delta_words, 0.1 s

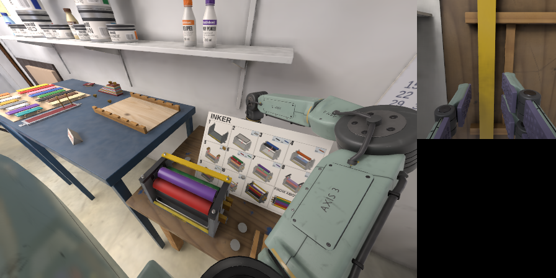R 195 479 522, 0 100 0, 42 0 91, 34. Base. Head 32 39. Camera 1355, 0 64 77, 100 0 0

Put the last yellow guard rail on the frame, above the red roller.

R right 1 down 23 tipaway 0 B500500500
